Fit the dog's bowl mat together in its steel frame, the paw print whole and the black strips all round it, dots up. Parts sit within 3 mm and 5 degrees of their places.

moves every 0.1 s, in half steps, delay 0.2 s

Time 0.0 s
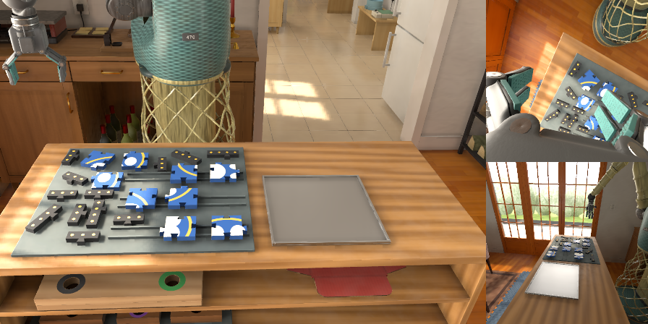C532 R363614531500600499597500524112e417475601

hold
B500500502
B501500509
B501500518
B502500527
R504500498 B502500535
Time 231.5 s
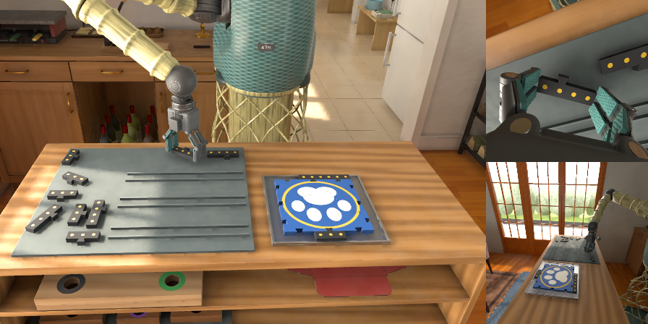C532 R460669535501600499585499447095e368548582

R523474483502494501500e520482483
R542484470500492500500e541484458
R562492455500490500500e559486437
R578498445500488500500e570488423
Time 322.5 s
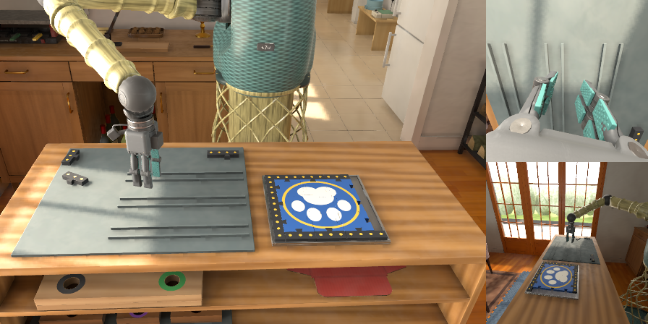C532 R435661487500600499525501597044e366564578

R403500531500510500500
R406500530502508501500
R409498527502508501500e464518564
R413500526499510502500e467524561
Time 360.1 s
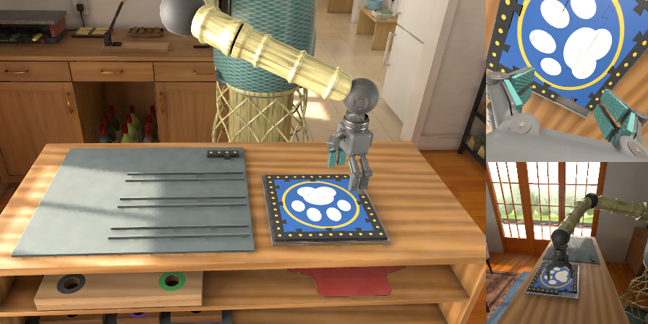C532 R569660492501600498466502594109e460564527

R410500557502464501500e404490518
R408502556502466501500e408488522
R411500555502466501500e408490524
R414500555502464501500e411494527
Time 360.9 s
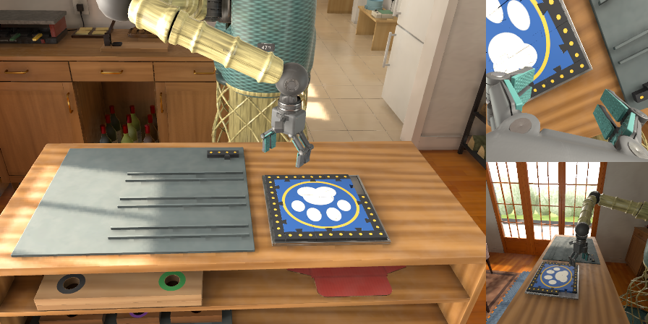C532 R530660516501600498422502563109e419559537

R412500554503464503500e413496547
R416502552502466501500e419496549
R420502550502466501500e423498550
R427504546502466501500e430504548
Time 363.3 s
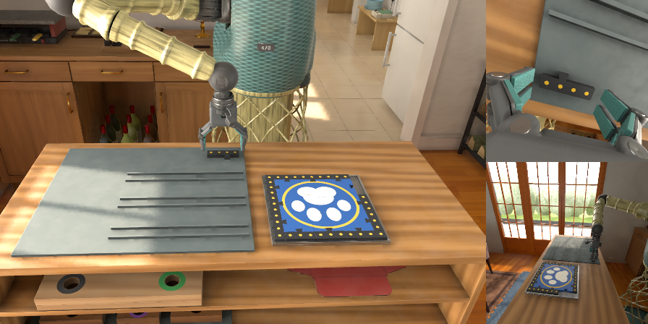C532 R489671541500600499400500495109e381563561

R502514501
R502516501
R501514498
R500510500
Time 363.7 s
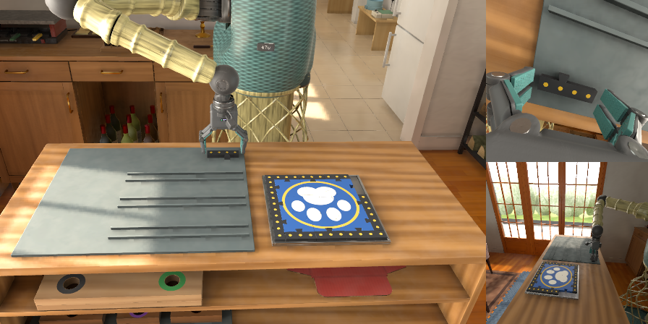C532 R489674541500600498400500495109e382566560

hold
R502502501
R502500501500500500480
hold
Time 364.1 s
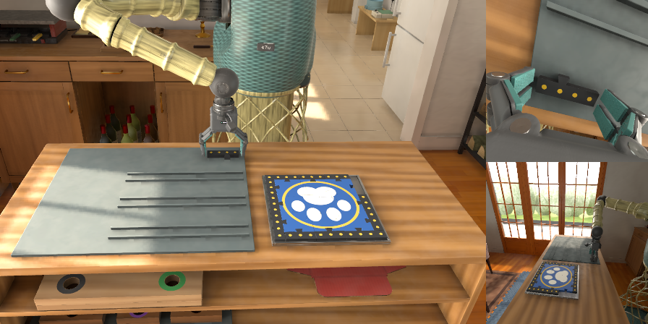C532 R489675541500600498400500495109e382566559

hold
hold
R501502498
hold
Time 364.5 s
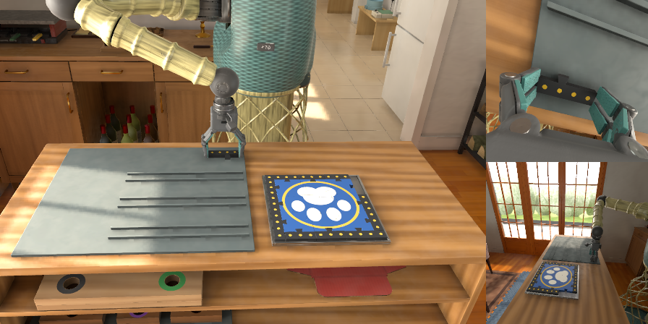C532 R489675541500600498400500495095e382566559

hold
R500490500500500500490
R500476500
R504460498500502500500e495480509
R511448496500508500500e499476507
R526452491500518500500e514476493
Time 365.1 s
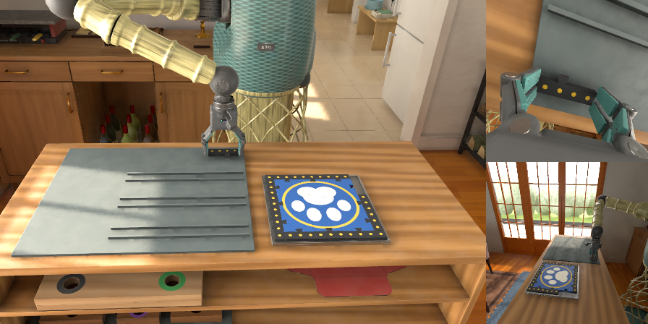C532 R489672541500600498400500495094e382563561

R544460482500528500500e535478474
R569472472500534500500e560482454
R584484466500536500500e578488443
R595492462500538500500e587496438
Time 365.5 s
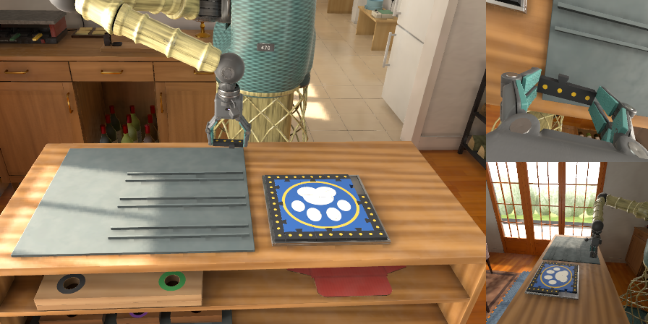C532 R497662538500600498401500511094e389559555

R599496461500540497500e593500440
R599500461500538497500e591502446
R599500461498536499500e592504450
R599500461498538499500e593506456
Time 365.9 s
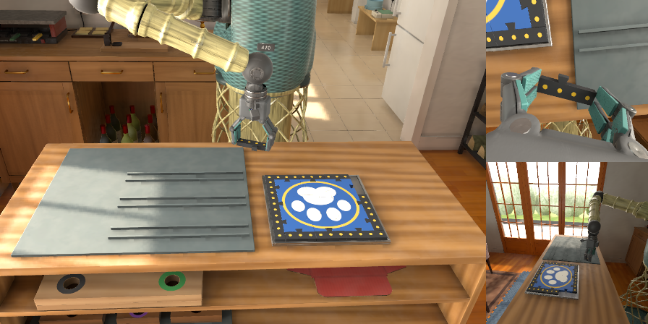C532 R518660530500600499408500540094e410558542

R599500461498538499500e593502461
R599500461498538499500e592504466
R597500459498538499500e592512468
R597500459498538499500e591512473
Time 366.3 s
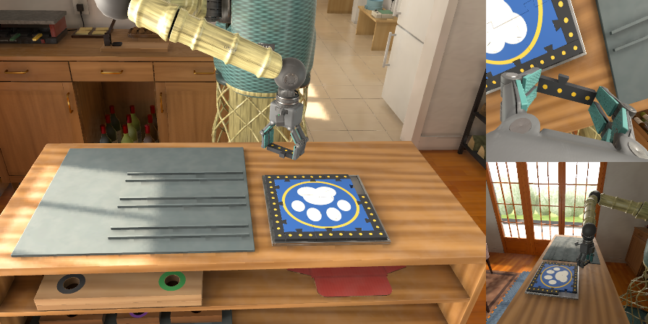C532 R540660522500600499423500564094e431559533

R596500461498538499500e589508479
R592500463498538499500e588508483
R588500464498538499500e583512486
R580504468498538499500e577514489
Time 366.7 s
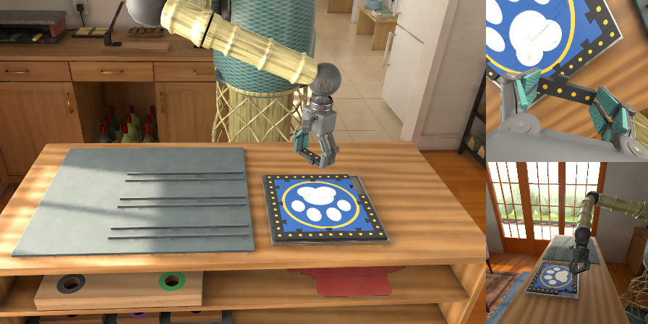C532 R561660513500600500446500584094e452561528

R571512469498538499500e572512493
R559520474497538497500e559514495
R549528479498538499500e554522496
R538534483498532499500
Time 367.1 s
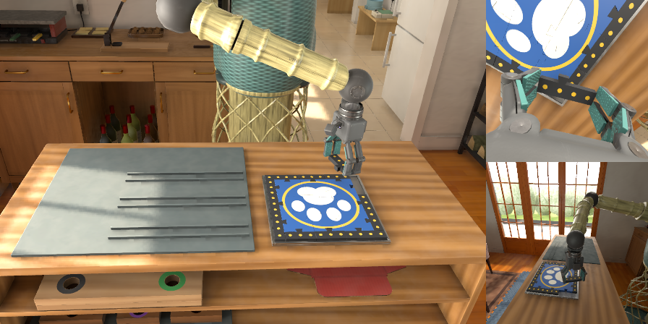C532 R578662506501600500473500596094e468564526

R530534486498526499500
R521526491498516499500
R511518496
R504510498500502500500
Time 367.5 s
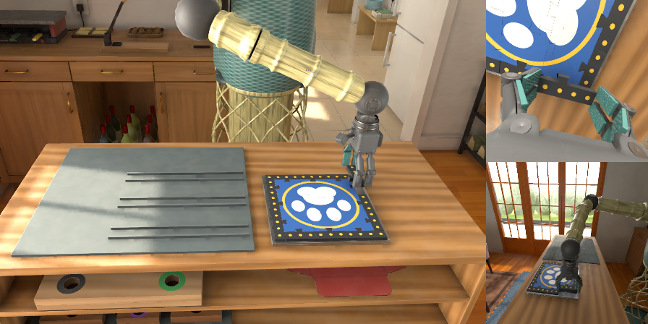C532 R587669503501600499495501600094e476569526

R503506500
hold
hold
hold
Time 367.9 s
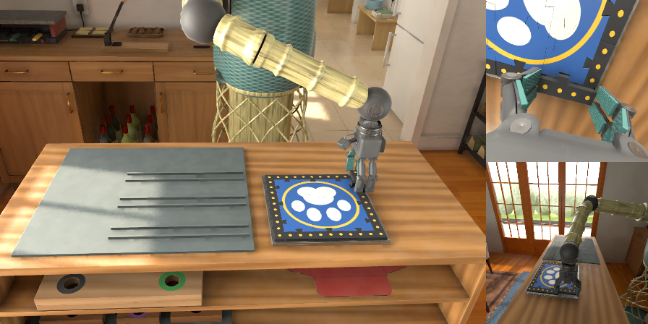C532 R588671502501600499497501600094e478570526

hold
hold
R498500499
hold
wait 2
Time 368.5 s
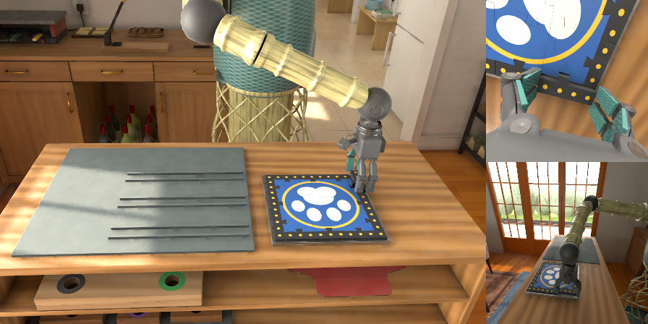C532 R587671502501600499497501600094e477570526

hold
hold
R499498502
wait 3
R502502501498502499500
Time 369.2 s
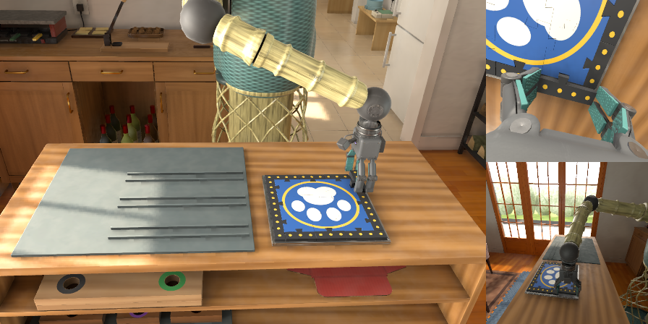C532 R587671502501600499497501600094e477570526

R503504503497502497500
R502506501
R500508500e498510499
R500508500e498510499
R500506500e501508498
